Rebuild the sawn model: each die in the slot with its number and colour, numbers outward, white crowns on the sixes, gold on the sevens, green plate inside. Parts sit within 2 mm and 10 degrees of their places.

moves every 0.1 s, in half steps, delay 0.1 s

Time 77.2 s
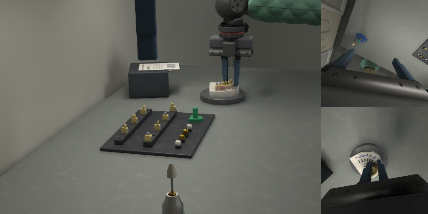C518 R543598597500600499596500473018e667557619 L494531405500600500499500600110e559493297

R502478498
R494464491
R484458483502500500506
R477466478
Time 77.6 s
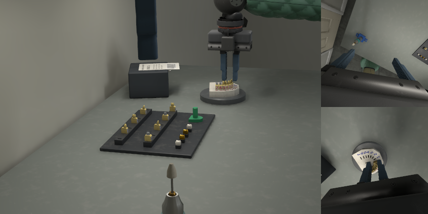C518 R541593596500600499596500473018e666555619 L494531405500600500499500600110e559493297

R473480477
R477490478
R477492480
R475492479498500502504
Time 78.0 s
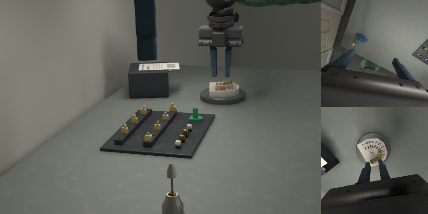C518 R535591592500600500596500472024e659536621 L494531405500600500499500600110e559493297

R466490474
R458494466
R451494461500500500500
R444496457
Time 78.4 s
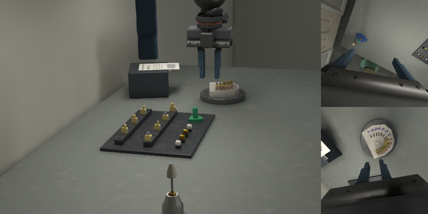C518 R526590586500600500596500472028e648505618 L494531405500600500499500600110e559493297

R432496449
R422496441
R418496437
R420496439
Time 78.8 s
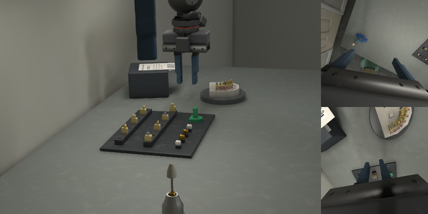C518 R510590575500600500596500472028e627488609 L494531405500600500499500600110e559493297

R422498441
R425500444
R437502452500500500500
R449506462
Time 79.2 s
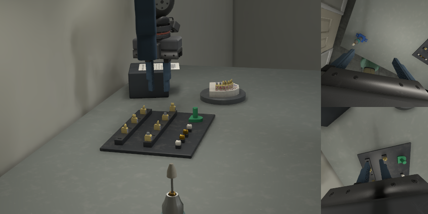C518 R493591563500600500596500472028e606482597 L494531405500600500499500600110e559492297

R461512469
R476514481
R492512491
R502508498
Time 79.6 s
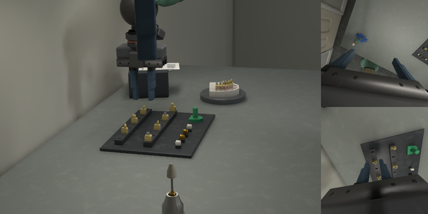C518 R485594557501600500596499472028e596482590 L494531405500600500499500600110e559492297

hold
hold
R502496498
hold
R502500498
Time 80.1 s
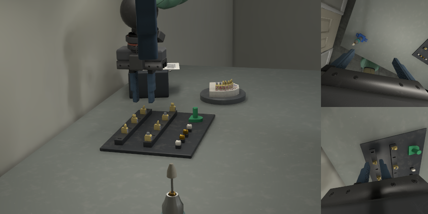C518 R485595557500600500596500472028e595482590 L494531405500600500499500600110e559492297

R502510500
R502518500500502502494
R502518500
R502514500
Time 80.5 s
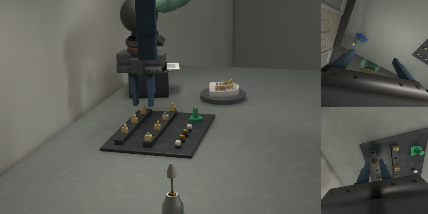C518 R485597557500600500596500472028e594483590 L494531405500600500499500600110e559492297

R502508498
R504504497
hold
hold
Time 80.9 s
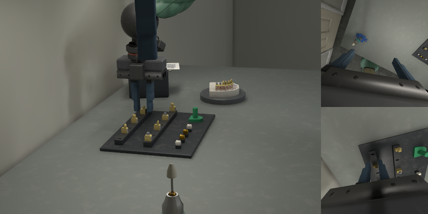C518 R485601557500600500596500472022e593485590 L494531405500600500499500600110e559492297

R502496500500500500478
hold
hold
hold
hold
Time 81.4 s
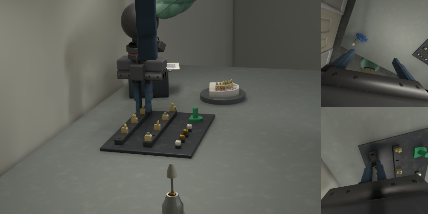C518 R485601557500600500596500472013e593485590 L494531405500600500499500600110e559492297

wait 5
R504492497
R504488497
R502486498
R502482500
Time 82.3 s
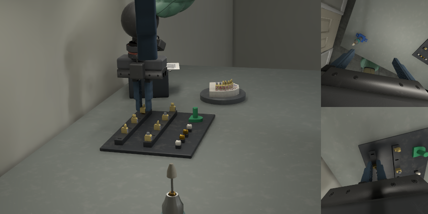C518 R485600557500600500596500472013e593484590 L494531405500600500499500600110e559492297

R502472500
R504460499500498500500
R515442505502496500500
R530432516502492500500
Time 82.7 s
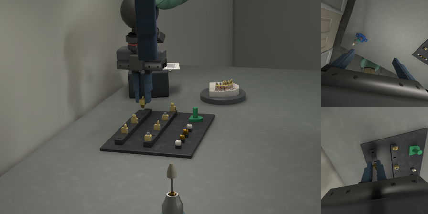C518 R485594558500600500596500473013e595483590 L494531405500600500499500600110e559492297

R552442536500488500500
R575462554500486498500
R586480562500486498500
R589492563500484500500
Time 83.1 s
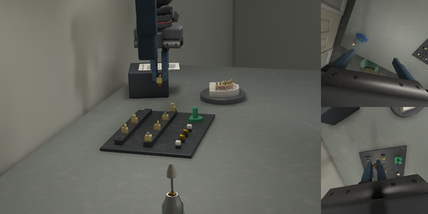C518 R498584567500600500598500481013e610481599 L495531405500600500499500600110e559492297

R589496563500484500500
R589496563502486498500
R588496561502486498500
R584496558502486498500
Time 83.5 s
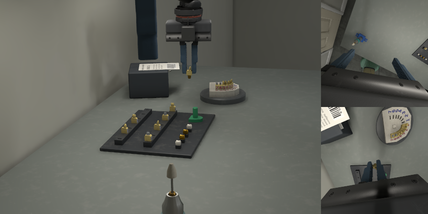C518 R514584579499600500600501491013e632492611 L494531405500600500499500600110e559493297

R572498550500488500500
R558498541500490500500
R550498536502492498500
R550498533502492498500
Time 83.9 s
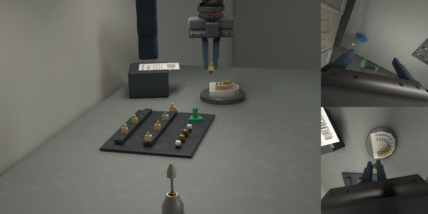C518 R528584589499600499600501501013e652513620 L495531405500600500499500600110e559493297

R546504527500492500500
R545508529500492500500e530608498
R545510529502494498500
R537518521502494498500
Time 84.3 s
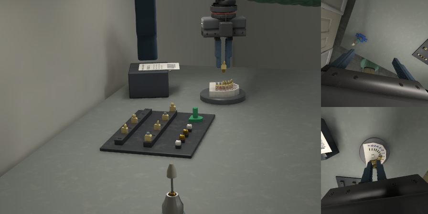C518 R538585597499600499600501507013e662545621 L494531405500600500499500600110e559493297

R521530512502496500500
R511528504
R506520501
hold
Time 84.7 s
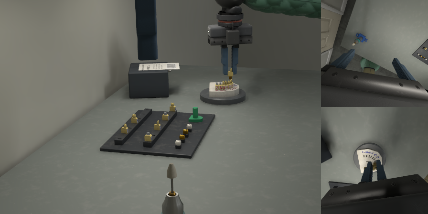C518 R542591600500600500600500509013e666555619 L494531405500600500499500600110e559493297

R502500500
hold
R504496497
hold
R503500495
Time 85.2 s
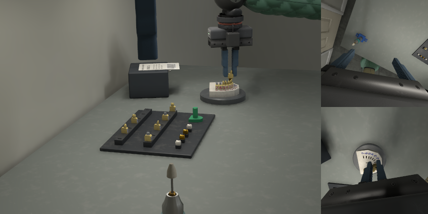C518 R542592600500600500600500509013e666555619 L494531405500600500499500600110e559493297

R503504495
R503506495
R503506495
R504506497
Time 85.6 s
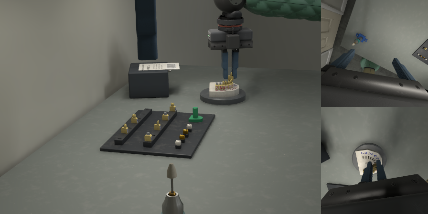C518 R542594599500600500600500509013e666556619 L494531405500600500499500600110e559493297

R504508497
R504508497
R504508497
R504506497
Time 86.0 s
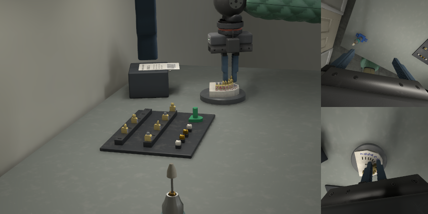C518 R542596599500600500600500509013e667556619 L494531405500600500499500600110e559493297

R504508497
hold
hold
R502498498500500500510
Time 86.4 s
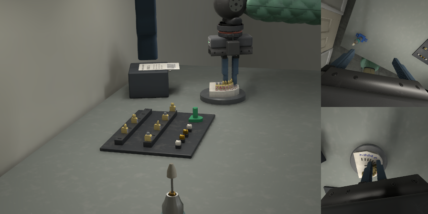C518 R542598599500600500600500509013e667557619 L494531405500600500499500600110e559493297

R502498498500500500505
hold
hold
hold
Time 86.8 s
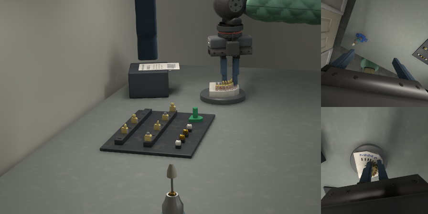C518 R542598599500600500600500509018e667556619 L494531405500600500499500600110e559493297

R504488497
R504478497
R498464488
R489456476500502500505
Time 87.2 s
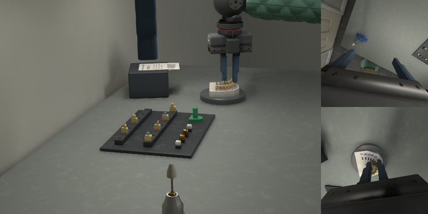C518 R542596599500600500600500509018e667556619 L494531405500600500499500600110e559493297

R480464463500504500500
R477480458500506500500e460376512
R477488458500506500500
R477490458498508500504e447330499
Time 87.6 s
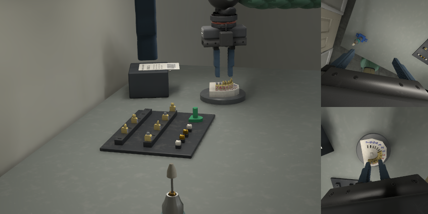C518 R537590593500600500600500507023e661542621 L494531405500600500499500600110e559493297

R471490451498508502500e436324487
R462496436498510502500e411328474
R457494431500510500500
R452496424500512500500
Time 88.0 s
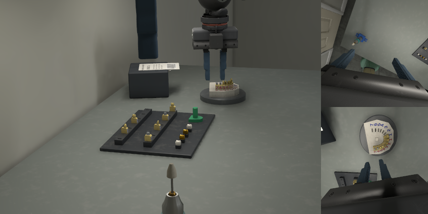C518 R531590582500600500600500500027e650510619 L495531405500600500499500600110e559493297

R444496416500514502500
R440496408498514502500
R442496410498514500500
R442496410498514500500
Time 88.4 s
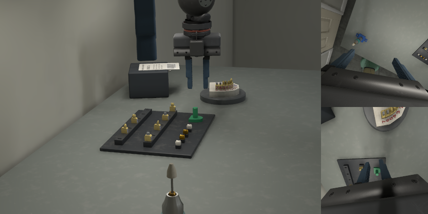C518 R517590562500600500599500489027e629489610 L494531405500600500499500600110e559493297

R443496412500514502500
R443496412500514502500
R443498412500512500500
R449502423498510500500
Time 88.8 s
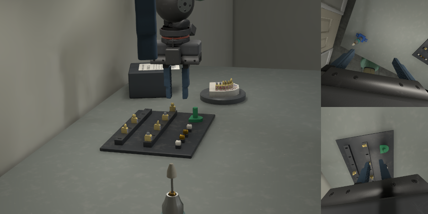C518 R504590544501600501598500479027e608478596 L494531405500600500499500600110e559492297

R458504433498510502500
R469510447500508502500
R479514466500504500500
R490514482
